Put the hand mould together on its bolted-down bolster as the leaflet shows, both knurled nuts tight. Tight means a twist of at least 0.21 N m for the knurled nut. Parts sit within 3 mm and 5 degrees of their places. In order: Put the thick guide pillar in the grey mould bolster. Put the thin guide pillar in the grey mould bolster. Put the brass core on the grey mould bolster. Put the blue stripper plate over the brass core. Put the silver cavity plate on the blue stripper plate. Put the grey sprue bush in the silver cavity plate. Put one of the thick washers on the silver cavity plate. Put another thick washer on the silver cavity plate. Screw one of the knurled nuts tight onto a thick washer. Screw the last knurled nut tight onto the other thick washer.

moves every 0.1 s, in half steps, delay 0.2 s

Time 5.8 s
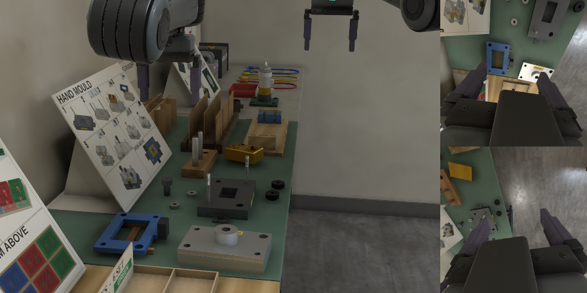C519 R564550586500600500599500484094e593516503 L473567524500600500599500484094e468519437

hold
Le509500498
Le523502494
Le531502493
R505502489 L508502502500500500460e522502496
R519506466 L527504508500500500460e499502504
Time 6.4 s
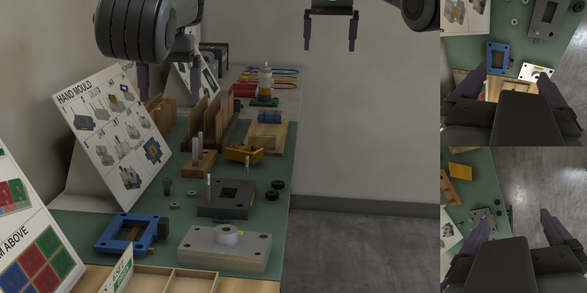C519 R564550586500600500599500484094e593516503 L473567524500600500599500484094e470520437

R534514441 L550508513500500500460
R544518423 L568510516
R549518412 L574510518
R550520409 L564510515
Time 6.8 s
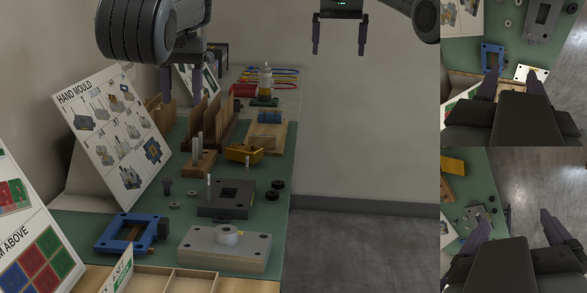C519 R570553574500600500599500484094e599523492 L483569526500600500599500484040e468521440

R550520409 L545506511
R551520407e524524401 L522502504
R551520407e518516397
R551520407e516508396
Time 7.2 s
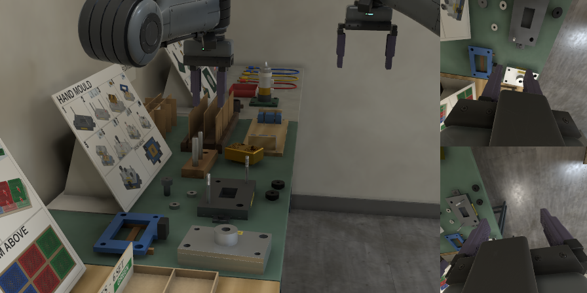C519 R581557554500600501599500484094e606530471 L493570529500600500599500484040e464522445

R552520411e513502395
R550520411e511494395
R550520409 L500500500
R551520407
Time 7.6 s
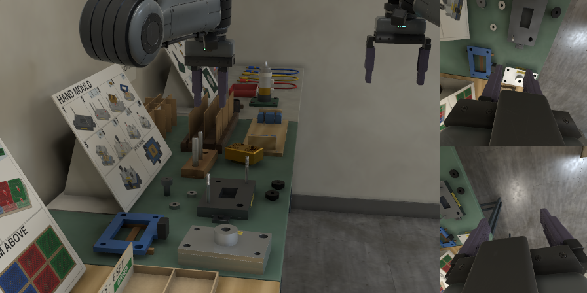C519 R592561533500600500599500484094e609531447 L493570529500600500599500484040e464522445

R549518412
R541516427
R530512448
R514504475
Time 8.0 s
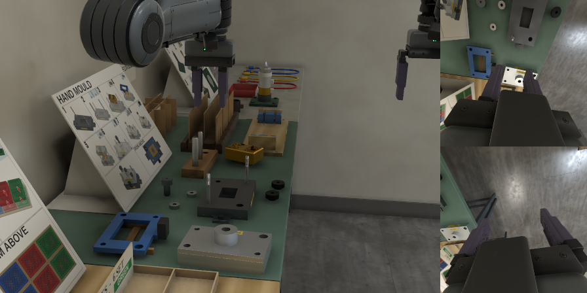C519 R602565516500600500599500484094e611526430 L493570529500600500599500484040e465522445

hold
R499500502
hold
B500499501
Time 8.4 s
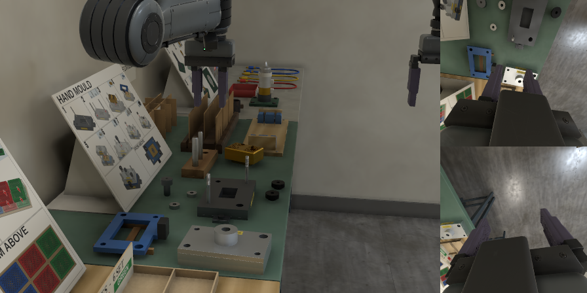C519 R604565511500600500599500484094e610523421 L493570529500600500599500484040e464522445

B502497505
B505494511
B509490518
B512485525
B515481531
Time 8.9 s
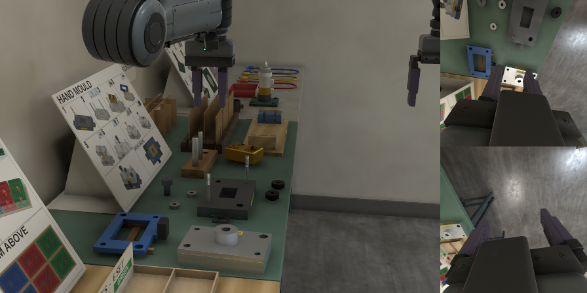C519 R605566512500600500599500486094e613523423 L493570528500600500599500485040e466522444

B518478537
B521475543
B523472549
B526470554
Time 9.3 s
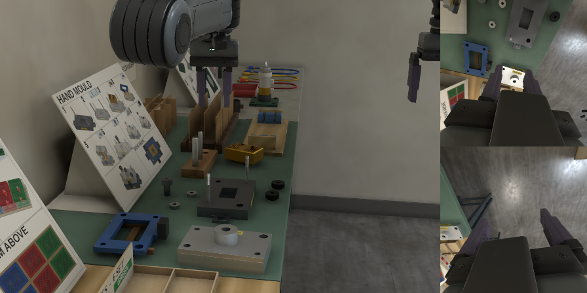C519 R608566523500600500600500495094e624523435 L496570529500600500600500495040e476522442

B529467559
B531464564
B533462568
B535460571
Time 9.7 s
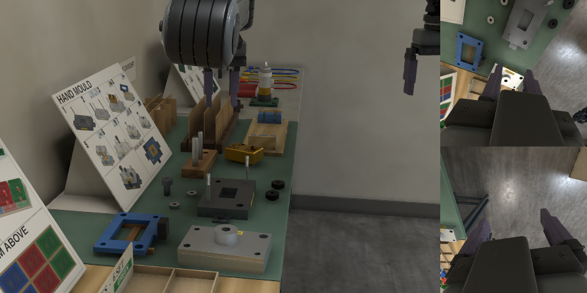C519 R611566545500600500599500514094e646523466 L500570529500600500599500514040e500522441

B537458574
B538457577
B539456579
B540455581
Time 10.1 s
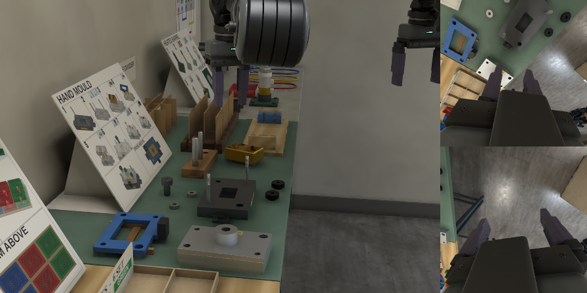C519 R610566571500600500593500536094e662523503 L505570531500600500593500536040e525522445

B541454582
B541454582
B541454583
B541455582
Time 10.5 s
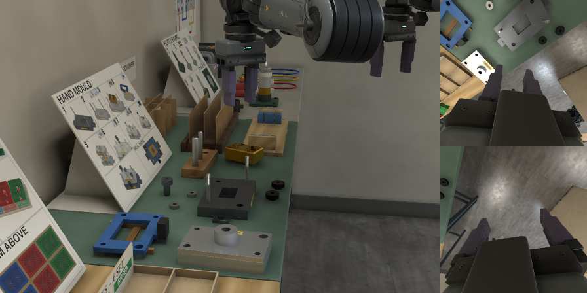C519 R603566596500600500583500555094e668523535 L509570534500600500583500555040e545522453

B541455581
B540456579
B538457578
L498500499 B537458575
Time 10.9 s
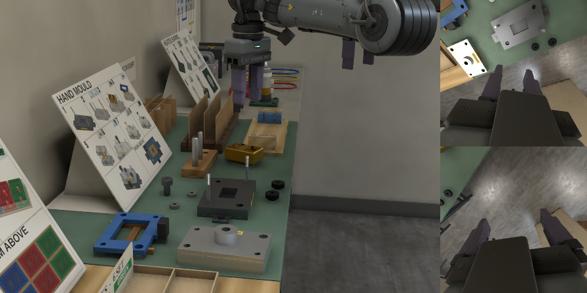C519 R588566622500600500567500575094e666523579 L513570539500600500567500574040e568522469

B535460572
B533462568
B531464564
B529466559
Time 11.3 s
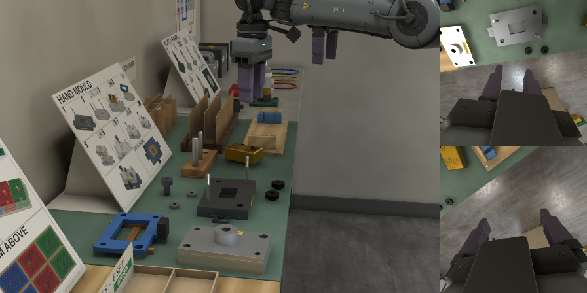C519 R569566642500600500547500588094e655523619 L515570543500600500548500588040e585522489

B527469555
B524472550
B521475544
B518478537
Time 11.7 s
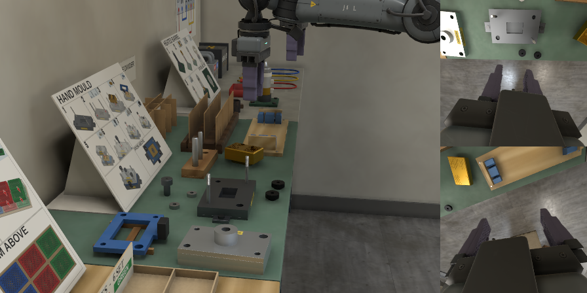C519 R550566655500600500530500595094e640523648 L516570547500600500530500595040e595522507

B515481532
B512485526
B508489519
B505493512
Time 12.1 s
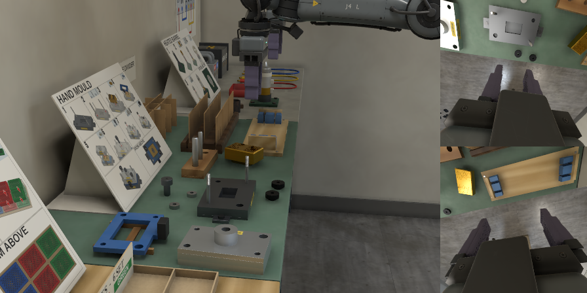C519 R537566661500600500518500598094e627523664 L517570550500600500519500598040e600522519

B503496506
hold
R500500500
hold
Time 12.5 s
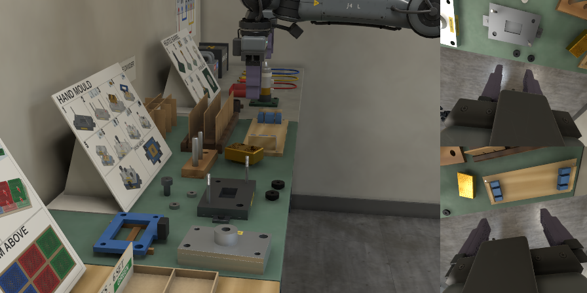C519 R533566662500600500514500599094e622523670 L517570551500600500515500599040e601522523

hold
L482516524
L463532547
L448542564
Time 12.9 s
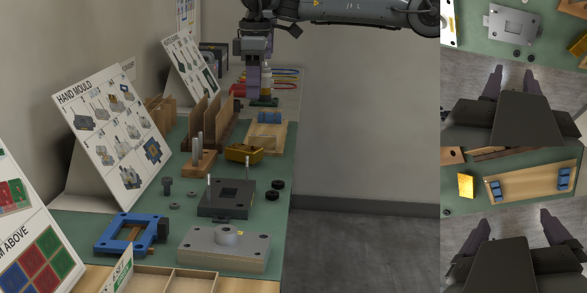C519 R533566662500600500514500599094e622523670 L517570551500600500515500599040e601522523

L443548571
L442550576
L439550578502502501500
L440550576
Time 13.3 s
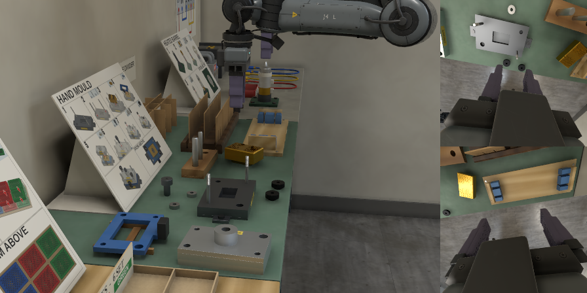C519 R533566662500600500514500599094e622523670 L507579564500600499514500599040e588527528

L442552575
L442554575
L445554573
L452552561
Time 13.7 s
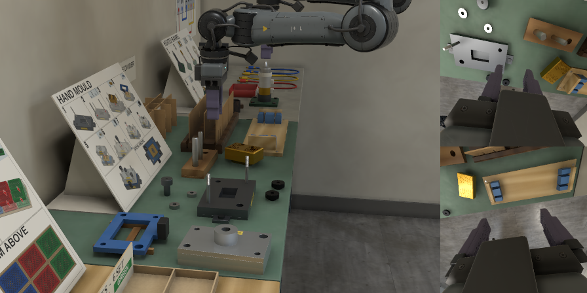C519 R533566662500600500514500599094e622523670 L494591581501600500515500599040e573531541

L466544544499502502500
L482526524
L494508507
hold
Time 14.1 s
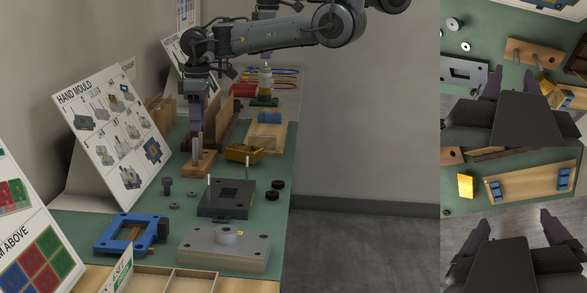C519 R533566662500600500514500599094e622523670 L483602594500600500516500599040e561530553

hold
hold
hold
L500518500
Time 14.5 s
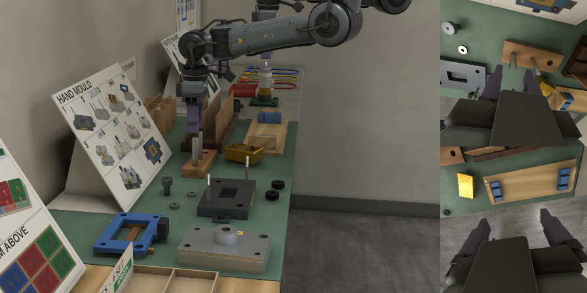C519 R533566662500600500514500599094e622523670 L483603595500600500516500599040e560530554

L499536498
L501544498
L501548498
L500546500
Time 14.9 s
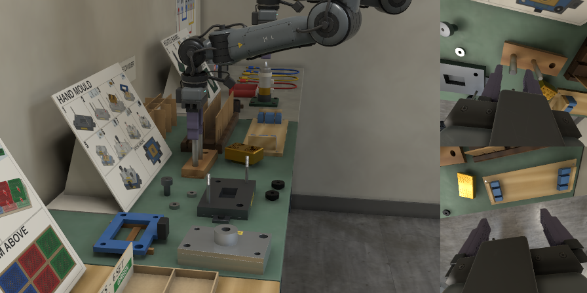C519 R533566662500600500514500599094e622523670 L482610595500600500516500599040e559530557

L498536501502500501460
L498522499
L500512500
hold
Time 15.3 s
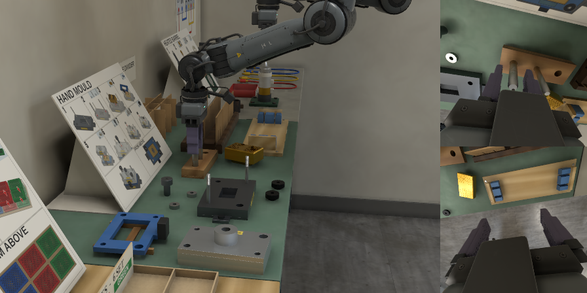C519 R533566662500600500514500599094e622523670 L482618595500600500516500599035e558529560

hold
hold
L502474501
L504450495
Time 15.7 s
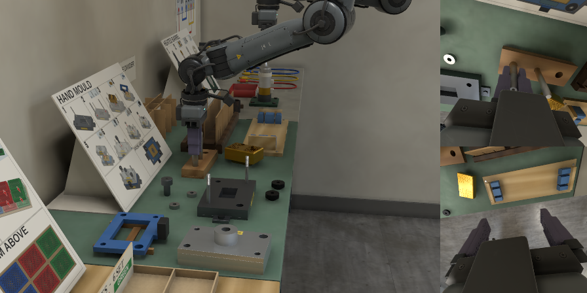C519 R533566662500600500514500599094e622523670 L482619595500600500516500599016e558529560

L513448470500502500500
L524460440498504499500
L534474420500506500500
L538486413500508500500
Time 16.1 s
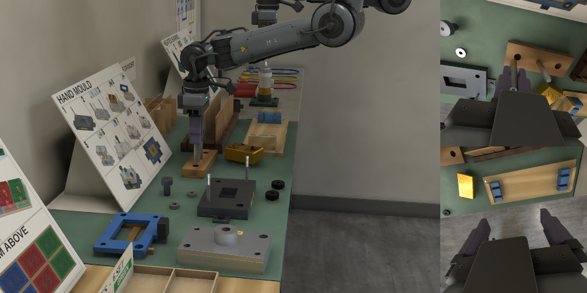C519 R533566662500600500514500599094e622523670 L484609591500600500517500598016e562530555

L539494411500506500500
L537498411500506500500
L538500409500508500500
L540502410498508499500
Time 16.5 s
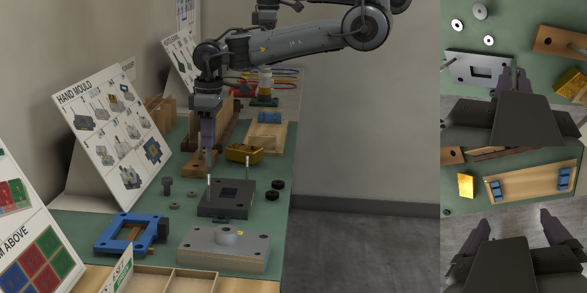C519 R533566662500600500514500599094e622523670 L493606571500600501522499598016e575531546

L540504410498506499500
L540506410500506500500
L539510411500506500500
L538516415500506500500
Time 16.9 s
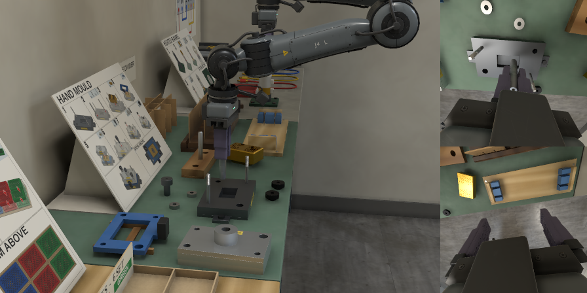C519 R533566662500600500514500599094e622523670 L502607548500600501528499596016e590529545

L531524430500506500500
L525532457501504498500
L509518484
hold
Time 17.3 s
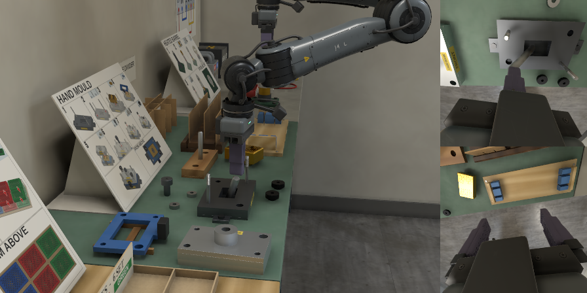C519 R533566662500600500514500599094e622523670 L509611534500600501532499595000e593527549

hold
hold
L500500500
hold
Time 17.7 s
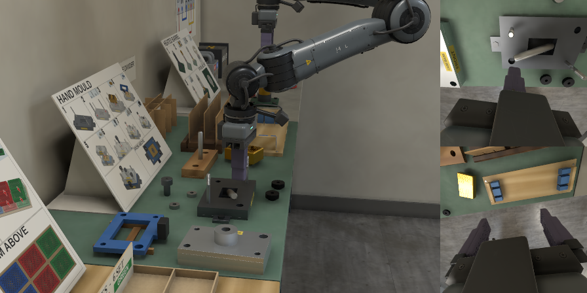C519 R533566662500600500514500599094e622523670 L509612533500600501532499595000e593528549

L500500500500500500540
hold
hold
hold
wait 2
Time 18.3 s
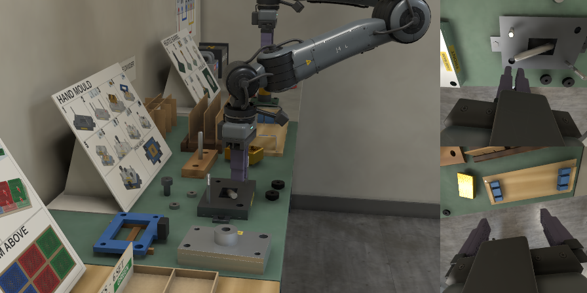C519 R533566662500600500514500599094e622523670 L509612533500600501532499595017e593528549

hold
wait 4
Le502500480
Le503500461
Le500500458
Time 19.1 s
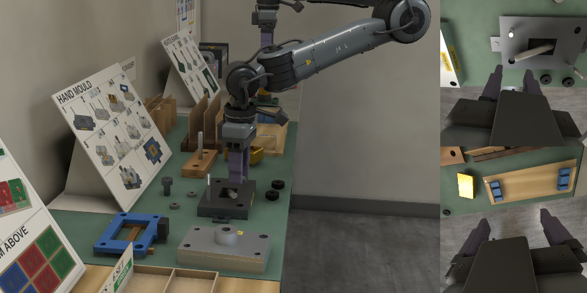C519 R533566662500600500514500599094e622523670 L509612533500600501532499595040e593528549

Le496500459
Le492500456
Le489500453
Le485498452
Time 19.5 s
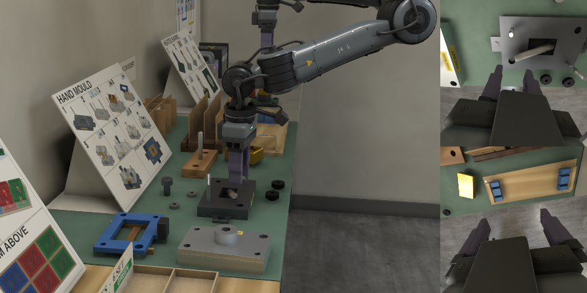C519 R533566662500600500514500599094e622523670 L509612533500600500532500595040e593527540

Le482496449
Le480494442
L500500500502500501500e477490439
L499502502507510504500e484488447
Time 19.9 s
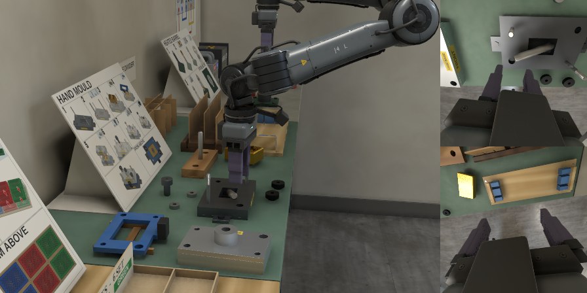C519 R533566662500600500514500599094e622523670 L509612533500600500533500595040e590527528

L496504505514524508500
L495508511521540515500
L492508512527550523500
L493506510529554523500
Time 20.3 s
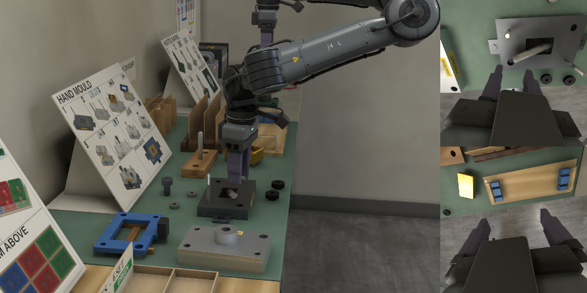C519 R533566662500600500514500599094e622523670 L508613534496600508544495589040e587524514

L492506512530556524500
L492506514530556526500
L494504513530556526500
L494504513529556523500
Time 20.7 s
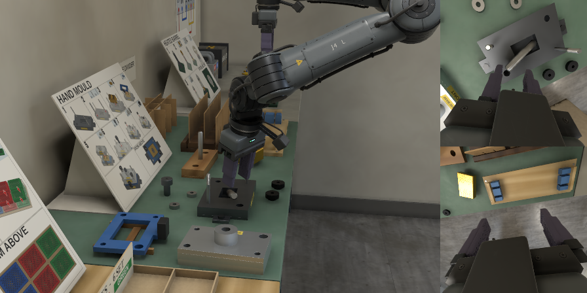C519 R533566662500600500514500599094e622523670 L507615536488595530575489566040e585521507

L494504513529554523500
L497504510525546520500
L500502506518536516500
L499500504510522509500
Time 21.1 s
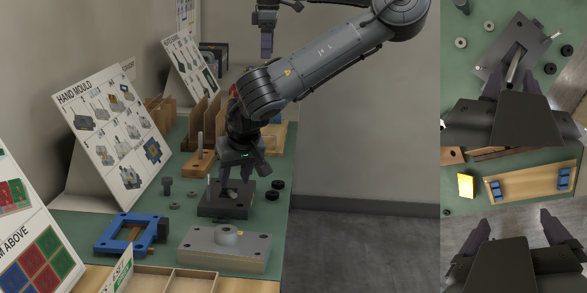C519 R533566662500600500514500599094e622523670 L506616540490583555596494526040e575519501

hold
hold
hold
L501516502
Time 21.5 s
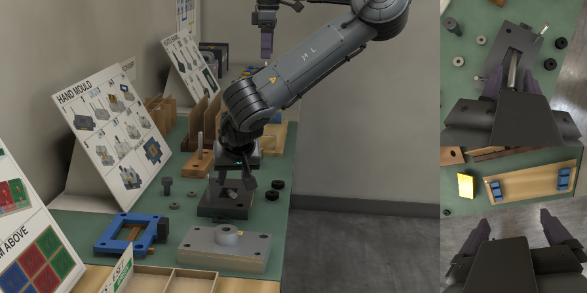C519 R533566662500600500514500599094e622523670 L506616540495577564600500508040e568518499

L501532502
L500538500
L499534498500498500460
L500522500
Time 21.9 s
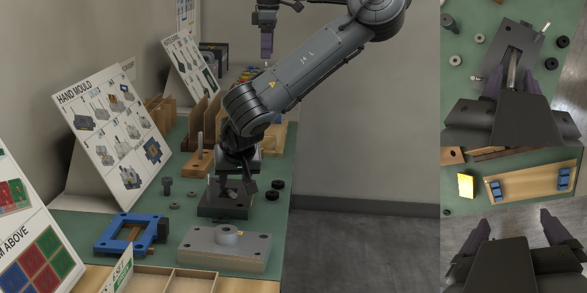C519 R533566662500600500514500599094e622523670 L506619541495577564600500508040e566519501

L501510502500500500500
L499504502
hold
hold
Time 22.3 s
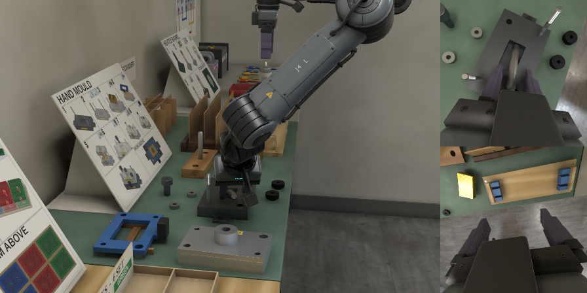C519 R533566662500600500514500599094e622523670 L506625541494577564600500509040e562520503

hold
hold
hold
L500482500
L501466498
